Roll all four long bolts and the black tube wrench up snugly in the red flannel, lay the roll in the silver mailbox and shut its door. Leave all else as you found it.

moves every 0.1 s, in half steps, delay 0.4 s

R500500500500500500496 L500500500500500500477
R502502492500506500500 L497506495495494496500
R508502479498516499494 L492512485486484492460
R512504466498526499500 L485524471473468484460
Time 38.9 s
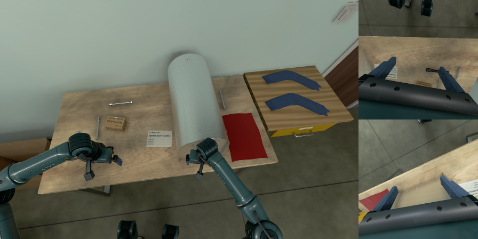C561 R521695297500600500400500507110e561650234 L418680295500600500400500507110e353635259

R514504458498532501492 L479536457459450474460
R518506451498538501500 L477538450446440470461
R521506441496544501492 L481528451440434469500
R522506438496548501500 L487514459440434471500e440546462
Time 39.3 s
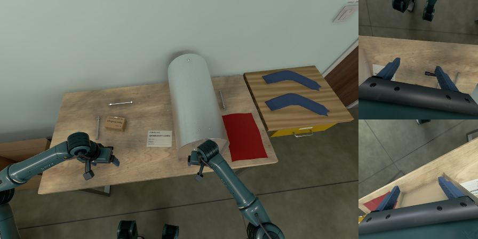C561 R522695294501600499401501514101e562650232 L417681293504600493400504499086e352637259

R522506438496550501493 L491502466439432473500e443538457
R521508439496550501500 L496490478439432473500e450534457
R523508442496548501494 L499480489439434473500e453530454
R522506444496548499500 L499468504437434472500
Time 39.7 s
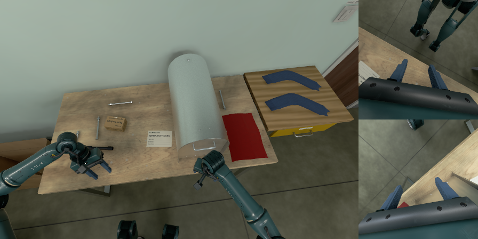C561 R526696283499600497409501542085e568652224 L413688283535587465414515452050e340648254

R521506446496548499494 L500460516437434472500
R520504452496550501500 L497452532438436470500
R519504455496550501495 L491446545438436468500
R519504462496548501500 L483442560438436468500
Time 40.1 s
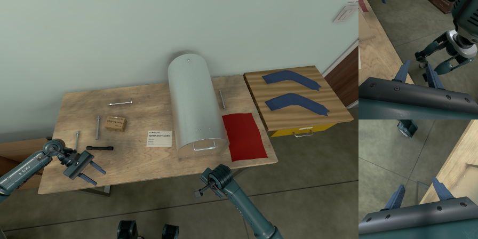C561 R531698270498600496431502572072e573654212 L412686279570558458450497413042e328655244

R518504466496548501496 L476440570439438466500
R517502467496548501500 L466442578437440464500
R517502469496550501497 L456444583438440462500
R518502474496550501500 L445448586437440459500
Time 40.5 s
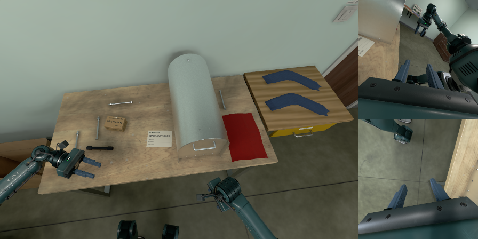C561 R535699260496600494461504592061e577656201 L411675287595524480491461408042e321660234

R517502478496548501497 L438456589437442457500e484496467
R516500482496548499500 L428466586440444456500e487496471
R514500485496548499497 L420474584440446456500e489496474
R516500488496548501500 L412488577438446454500e489500474
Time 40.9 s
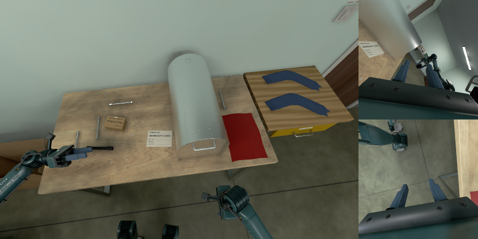C561 R539699253493600494496506600054e578658193 L403663303598498520511423437042e316662226

R515498490496548501500 L409500566439446452500e491500474
R515498492496550499500 L406514553437446451500
R514498496498550499497 L407524543437448451500
R513498497498550501500 L408536532437448449500
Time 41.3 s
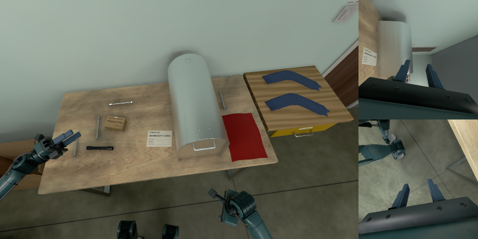C561 R542699250491599494532509594048e579659187 L387656322578488562499402481042e314661220

R515496500496548501500 L413548521437450451500
R513496504496548501500 L421558501436450453500
R513496504496548499500 L434570477434450454500
R513496506496548499500 L446578454431450456500
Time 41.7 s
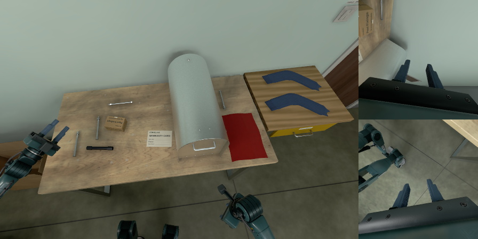C561 R545699248489599495563511577045e579660183 L367660332545501590463409519042e312660215

R512496508498548501497 L455580438429452457500
R512496510498550501500 L466578420426452461500
R511496511496550499500 L478578402425454464500
R511496513496546499500 L487568384423456470500
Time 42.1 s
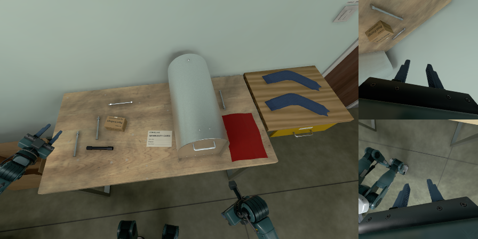C561 R548698249487599497586513549045e578660181 L352673330515535592426442534042e311660212

R511496513498540499500 L494554365421458478500
R509496511498534499500 L502536376432468485500
R506496508498528501500 L503522409453478491500
R502498507498518501500 L501512451472488494500
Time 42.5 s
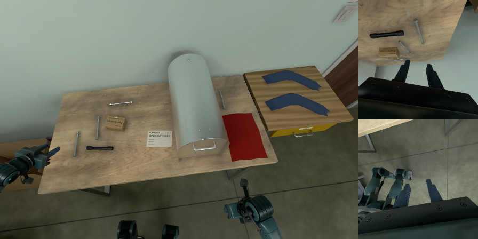C561 R550697251486599499598514515042e578660181 L345689311502576565404483523042e311659210

R501500502500508500500 L502506480488496499500
hold
R500500500
L499500502500500500500
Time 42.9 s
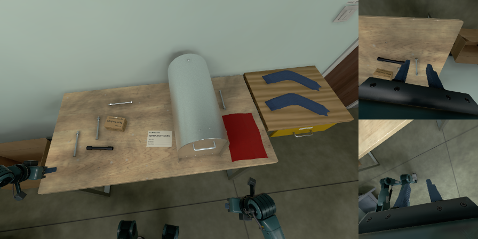C561 R552696253486599501599514491042e579660182 L345696289501596529400500505042e310659208

hold
hold
L499500502
hold
